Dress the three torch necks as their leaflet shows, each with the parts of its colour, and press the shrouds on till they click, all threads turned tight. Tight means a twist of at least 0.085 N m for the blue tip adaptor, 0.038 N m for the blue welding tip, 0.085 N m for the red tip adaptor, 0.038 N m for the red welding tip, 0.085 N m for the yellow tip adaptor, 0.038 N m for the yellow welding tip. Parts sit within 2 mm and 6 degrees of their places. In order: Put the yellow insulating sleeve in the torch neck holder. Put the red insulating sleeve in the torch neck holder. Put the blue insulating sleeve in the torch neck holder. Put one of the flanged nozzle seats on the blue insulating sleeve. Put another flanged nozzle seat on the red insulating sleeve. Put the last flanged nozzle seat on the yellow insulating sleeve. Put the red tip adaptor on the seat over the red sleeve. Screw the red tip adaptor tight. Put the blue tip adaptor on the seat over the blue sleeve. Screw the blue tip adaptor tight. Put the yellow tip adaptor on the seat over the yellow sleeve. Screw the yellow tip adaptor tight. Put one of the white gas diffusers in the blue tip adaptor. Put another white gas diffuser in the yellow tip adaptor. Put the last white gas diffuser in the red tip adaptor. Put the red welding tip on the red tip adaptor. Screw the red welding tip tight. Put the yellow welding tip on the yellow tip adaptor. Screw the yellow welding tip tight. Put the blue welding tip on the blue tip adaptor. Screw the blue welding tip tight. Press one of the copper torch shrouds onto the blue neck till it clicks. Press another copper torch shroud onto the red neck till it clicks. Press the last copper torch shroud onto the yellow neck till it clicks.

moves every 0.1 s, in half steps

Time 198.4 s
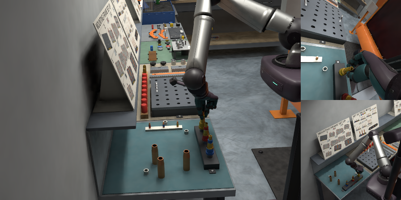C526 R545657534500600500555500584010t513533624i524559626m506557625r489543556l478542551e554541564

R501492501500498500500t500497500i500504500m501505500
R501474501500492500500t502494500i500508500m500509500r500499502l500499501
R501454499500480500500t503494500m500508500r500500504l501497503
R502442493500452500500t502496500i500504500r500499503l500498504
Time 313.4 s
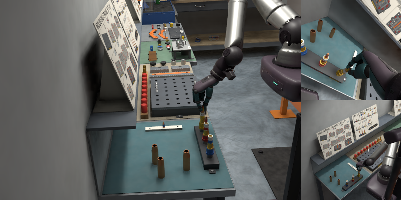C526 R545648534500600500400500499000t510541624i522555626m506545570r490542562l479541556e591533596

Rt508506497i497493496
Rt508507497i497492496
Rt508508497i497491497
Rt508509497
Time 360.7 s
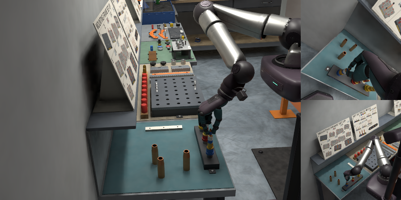C526 R545649490504600497400504499000t516535625i516556626m506545570r490542561l478541556e552562573

Rt497497500i503503500
Rt492501500i508500500
Rt488504500i510496500
Rt491506500i508494500
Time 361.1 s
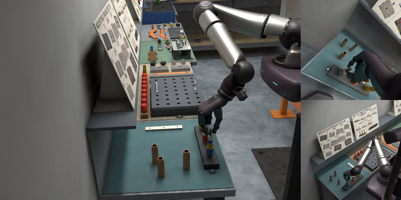C526 R545649489504600497400504499004t510533625i523559626m506545570r490542561l478541556e552562573

Rt497507499i502493499
Rt505509499i497492498
Rt509510498i495490497
Rt509505500i496493499
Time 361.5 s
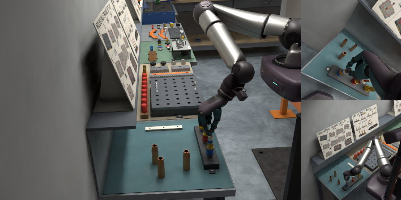C526 R545649489504600497400504499000t508541624i524552626m506545570r490542561l478541556e552562573

Ri497494498
Rt508505499
Rt508506498i497493497
Ri497493497
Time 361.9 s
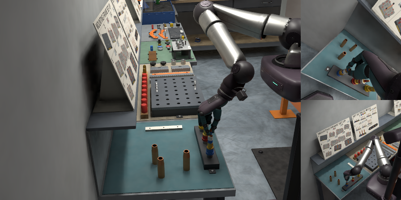C526 R545649489504600497400504499000t509539625i522553626m506545570r490542561l478541556e552562573

Rt509507497i497492496
Ri497492496
hold
Rt508509497i499491497
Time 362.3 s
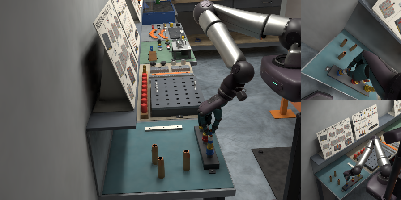C526 R545649489504600497400504499000t513537624i517555626m506545570r490542561l478541556e552562573

Rt504499500i499501500
Rt504496500i499504500
Rt503495500i499505500
Rt499497500i501503500
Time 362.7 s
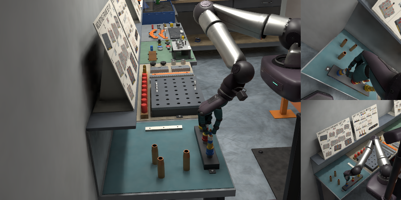C526 R545649489504600497400504499003t517534625i516558626m506545570r490542561l478541556e552562573

Rt494499500i506501500
Rt489503500i509497500
Rt490505500i510495500
Rt495507500i505494500
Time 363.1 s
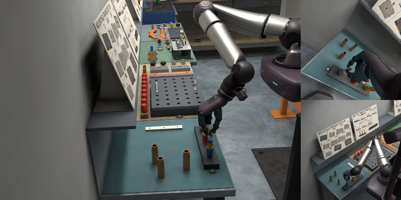C526 R545649489504600497400504499002t507534625i525557626m506545570r490542561l478541556e552562573

Rt502508500i499493499
Rt507510499i495490498
Rt508509498i495490497
Rt508505499i496494498
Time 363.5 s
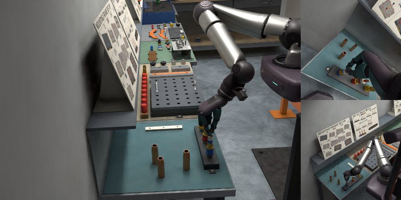C526 R545649489504600497400504499000t508541625i524552626m506545570r490542561l478541556e552562573

hold
Rt508505498i497494497
Rt508506498i497493497
Rt509507497
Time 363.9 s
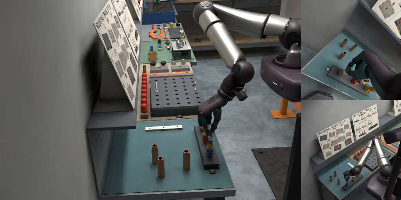C526 R545649489504600497400504499000t510539625i521554626m506545570r490542561l478541556e552562573

Ri497492496
Rt508509497
Ri499491497
Rt507510497
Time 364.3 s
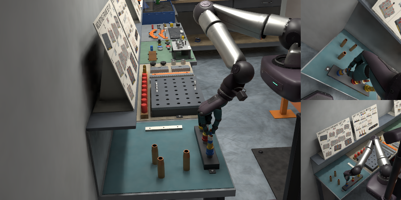C526 R545649490504600497400504499000t513537625i517555626m506545570r490542561l478541556e552562573

Rt504497500i499502500
Rt503495500i499505500
Rt501495500
Rt496498500i504503500
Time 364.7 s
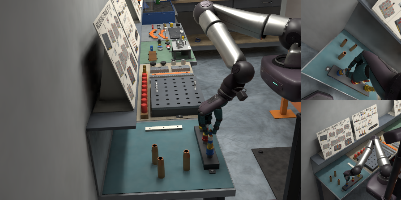C526 R545649489504600497400504499004t517533625i516559626m506545570r490542561l478541556e552562573

Rt490501500i508499500
Rt488505500i510496500
Rt492506500i507494500
Rt500508499i502493499
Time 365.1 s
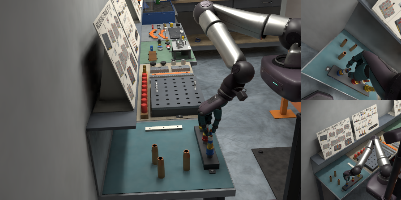C526 R545649489504600497400504499000t505535625i526556626m506545570r490542561l478541556e552562573

Rt506509499i496491498
Rt509510498i495490497
Rt508505499i496494498
hold
